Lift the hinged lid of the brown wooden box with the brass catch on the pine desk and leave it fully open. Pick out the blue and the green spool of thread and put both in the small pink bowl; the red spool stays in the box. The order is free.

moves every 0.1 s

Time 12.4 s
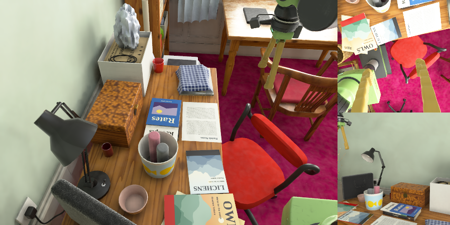C546 R576617403500600500509500600096e642540276

R501501500
R496505504500500501500
R486513511500500502494
R475520518500500503500
R466526524501500505495
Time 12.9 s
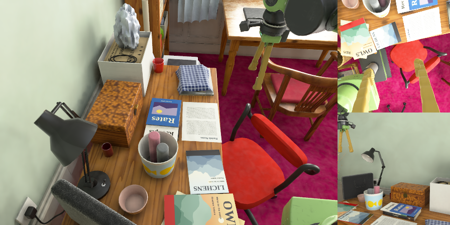C546 R570622407498600500509500600090e640539282

R463529526501501507500
R462529526501501509497
R461529527501501510500
R462529527502500510496
R462529526502500510500
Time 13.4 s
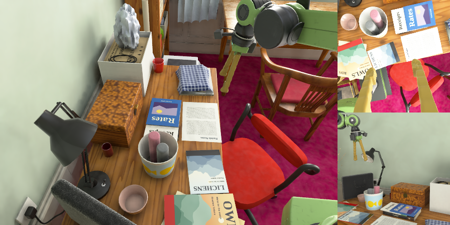C546 R547639422482598502510500600080e631538300

R461529527502501511496
R461529527502501511500
R461529527502501511497
R461529527502501511500
R462528526502501511496
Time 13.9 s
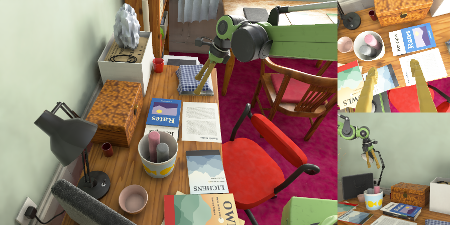C546 R526654435465594505512499599072e620540318

R462529526502501512500
R461529527501500512496
R462529527501500512500
R462529526502501511497
R462529525502501511500
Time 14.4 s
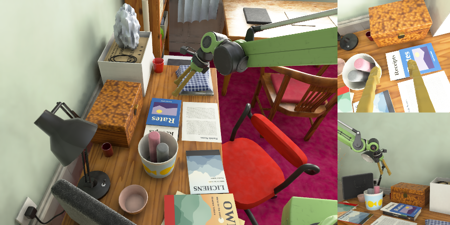C546 R505669448447585507513499599062e608547337

R462529525502501511497
R463531525502501510500
R463532523502501510497
R464533522501501509500
R464534522501501509500
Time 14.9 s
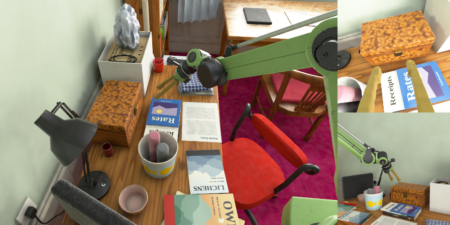C546 R484686460434574510514500599056e595559356

R465535520501500508500
R467537517501500506500
R473535513501501504500
R480529507
R490518503500500501500
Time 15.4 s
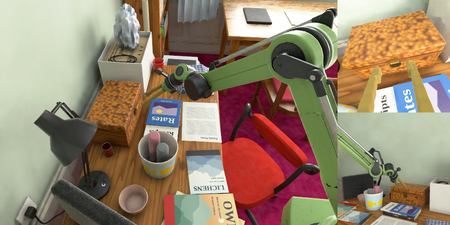C546 R470702467428568511515500599056e583574370

hold
R501501500
hold
hold
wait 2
R502500500
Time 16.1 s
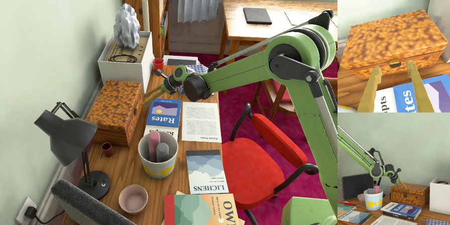C546 R469704467428568511515500599056e582576371

hold
hold
hold
R495510501501500504495
R488520502502500508492
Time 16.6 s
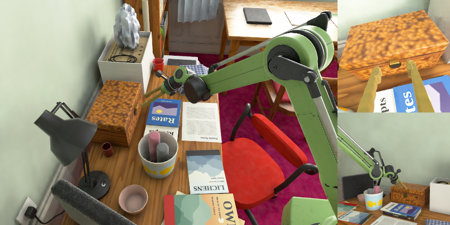C546 R468705467426567511515500599056e581577372

R482527504501500509500
R481525503501500508500
R483520502501500505500
R486515502501500503500
R493508502
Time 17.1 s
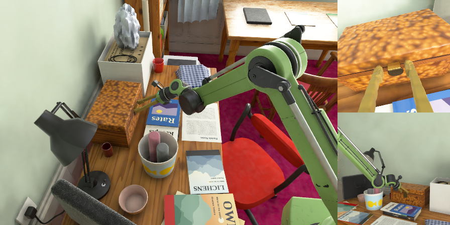C546 R459716468419558512515500599048e574588379

R498503501
R501500500
R501500500500500500476
hold
hold
hold
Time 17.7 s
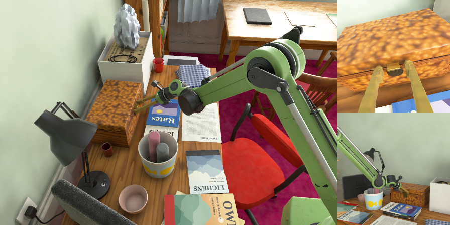C546 R458717469419557512515500599048e574589379

hold
hold
hold
hold
hold
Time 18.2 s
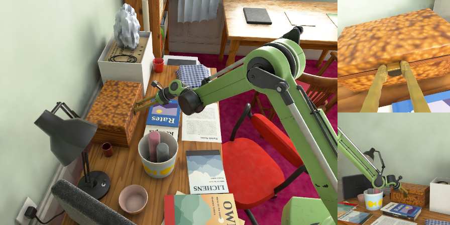C546 R458717469419557512515500599029e574589379

hold
R501500500500500500494
hold
hold
hold
hold
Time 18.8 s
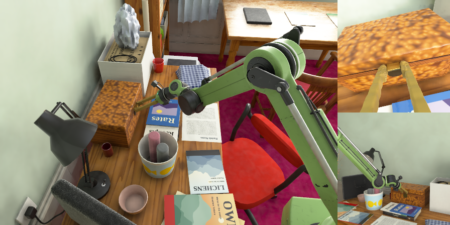C546 R458717469419557512515500599029e574589379

R501494500
R500486500
R498476500
R495468501500500501500
R490460502
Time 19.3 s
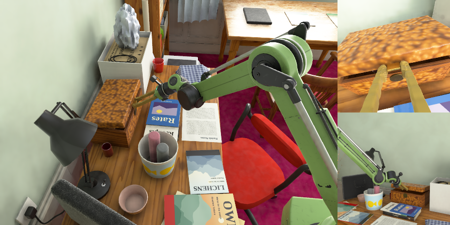C546 R457708469419558512515500599029e575584376

R486457502
R480455503500500502500
R475455504
R470457504
R466460505
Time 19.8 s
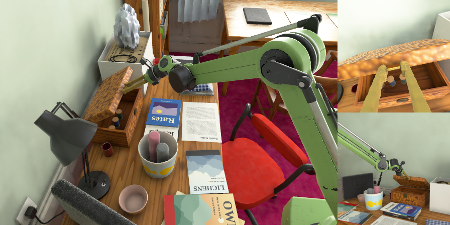C546 R447687470419558512515500599029e576577369

R462464506501500502500
R459469506501500503500
R457474506
R455478507
R454483507
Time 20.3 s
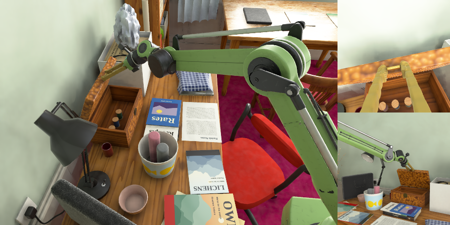C546 R422670474419557512515500599029e568582369

R454488506500500503500
R458493506
R463496505
R470499504
R476500502
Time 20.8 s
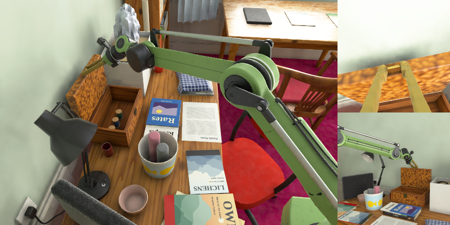C546 R401667477418556512515500599029e557597372

R484501501
R489501501500500502516
R495500500
hold
hold
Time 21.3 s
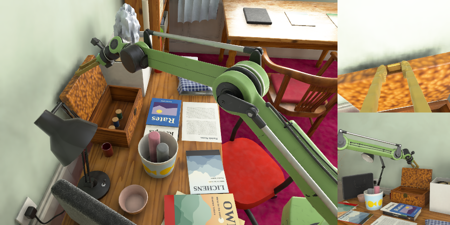C546 R395667478417554512515500599036e554602373

hold
hold
hold
hold
hold
hold
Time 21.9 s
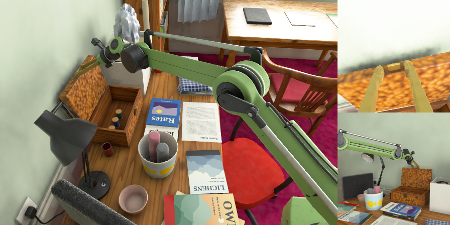C546 R395667478417554512515500599045e554602374

R508488499500500500503
R517477498500500499504
R533476496499504497500
R543484494497508495500
R547494493495511494500
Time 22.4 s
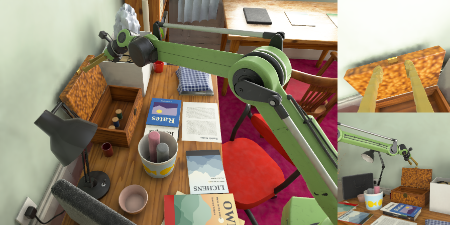C546 R407659476420557516520501598049e561588369

R545504495494514492500
R534516499493515490500
R525523500493515489500
R517528502493516490500
R511531503493516490500
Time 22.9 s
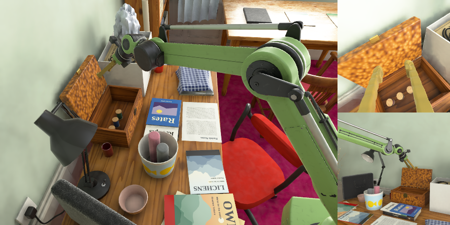C546 R424669476438573529549508587049e566579363

R508533503493516490500
R507534504493515490500
R507534504493515490500
R506535503493516490500
R506538503493516490500
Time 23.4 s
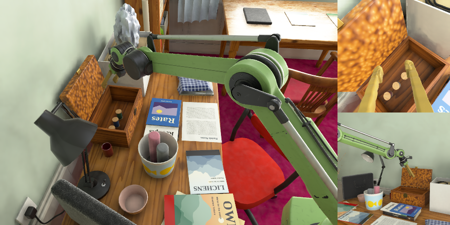C546 R427685477458585533570507571049e558588365

R506541503493516490500
R506548503494515490500
R506553502494513491500
R505556502495511493500
R503555502497508495500
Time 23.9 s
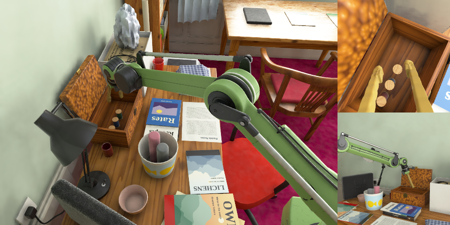C546 R429714479481593531587501549049e548606370

R502545500498504497500
R501534500
R502519501
hold
hold
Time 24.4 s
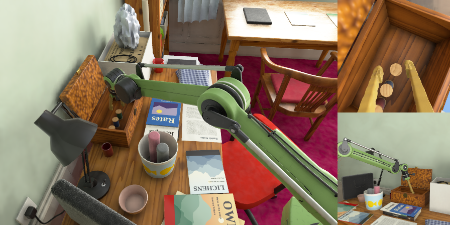C546 R430726479484594530588500548049e544616373

hold
hold
hold
R501510500
R501520500
R502527501
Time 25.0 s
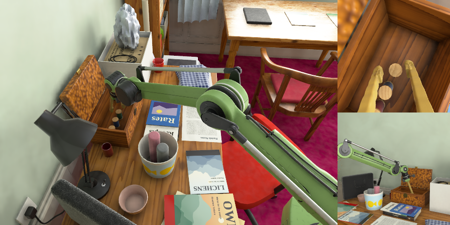C546 R430731479484594530588500548049e544618373

R502526500
R502524500
R501520500
R502512500
hold
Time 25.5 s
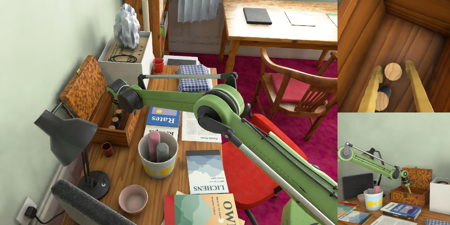C546 R430741479484594530588500548049e542623375

R501500500
R500500500500501500479
hold
R501500500500500500500
hold
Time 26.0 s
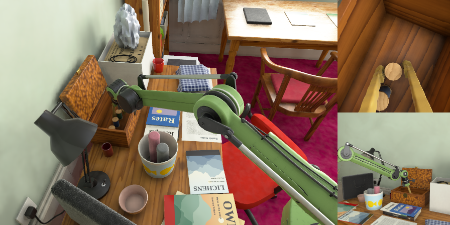C546 R430741479484594530588500547036e542624375

hold
hold
hold
R500500500500500500495
hold
hold
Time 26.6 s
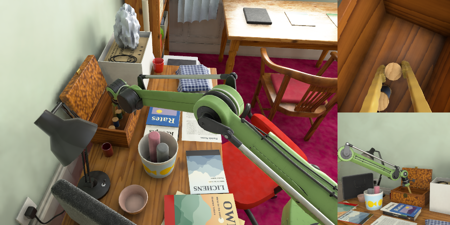C546 R430741479484594530588500547032e542624375

hold
hold
hold
R501487501
R501473500
R502459499
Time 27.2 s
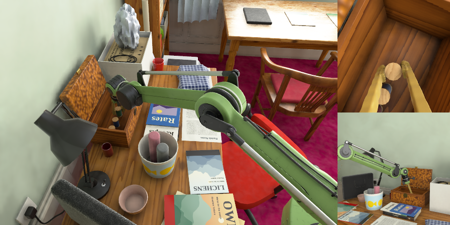C546 R430734479484594530588500547032e543621374

R501452499
R502447495500499500500
R504448488500498501500
R507454476501496501500
R510461466501494500500
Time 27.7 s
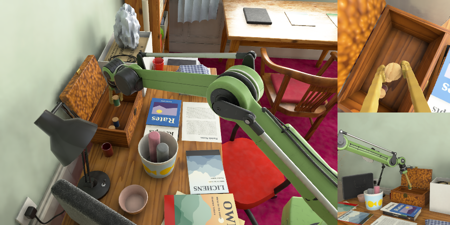C546 R432710474483594530587500550032e549602368

R512473457500492500500
R513485452499491500500
R514494449499491499500
R514499447499491499500
R514501447499491499500
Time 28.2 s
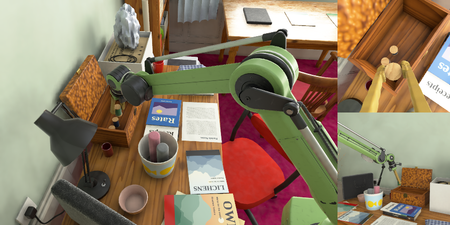C546 R439702448478594528578500563032e558580354

R515501446499491499500
R515501447499491499500
R515501446499491500500
R515501446499491500500
R514501447499490500500
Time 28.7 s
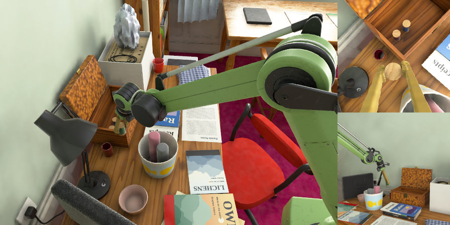C546 R448702417473593524565500576032e566566341

R514501447499490499500
R515501446499491499500
R515501446499491499500
R515501446499491500500
R515501447499490500500
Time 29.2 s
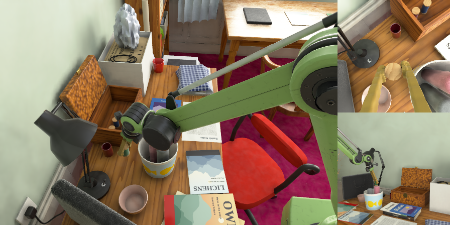C546 R455702392471594519553499585032e574557329

R515501447499490500500
R514502447499491499500
R513504448499491499500
R510514450499491500500
R505526456499492500500
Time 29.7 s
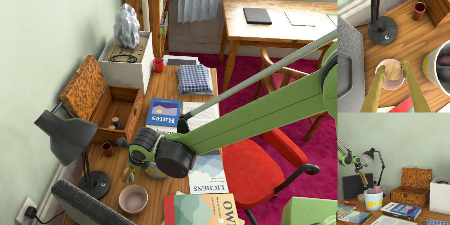C546 R462706362468594514537499593032e579552319

R497539472499494500500
R491545487499496499500
R490540497
R492528500
R497514501
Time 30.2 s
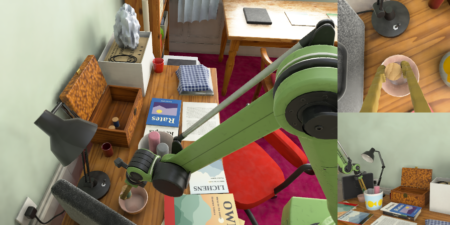C546 R459724357468594512533499595032e564561321

hold
hold
hold
R501509501
R501519502
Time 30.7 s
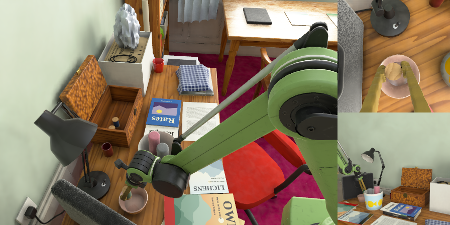C546 R459726357468594512533500595032e562562322

R501525502
R501525502
R502525502
R502524502
R502519501
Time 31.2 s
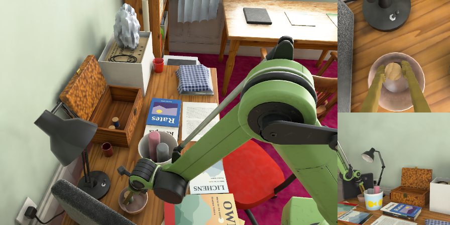C546 R459740358468594512533500595032e553570326

R501512500500500500514
R501506500500500500508
R501502500
hold
hold
hold
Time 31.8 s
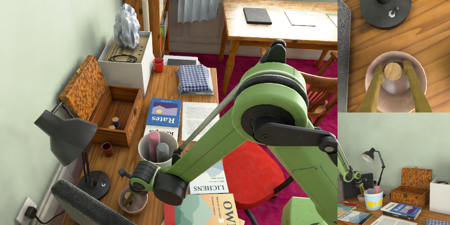C546 R459742358468594512533500595040e551572327

R503487499
R506473498
R510459497
R511451499
R509448505500502500500
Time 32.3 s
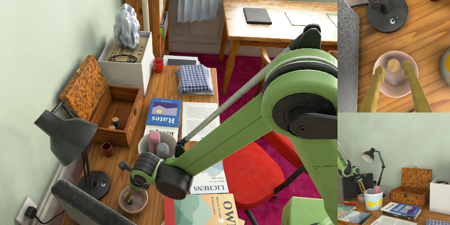C546 R462727358468594511533500595040e563562322

R505449515500504500500
R498458530500506501500
R492470543500508501503
R487483551500509500500
R483493554500510500500
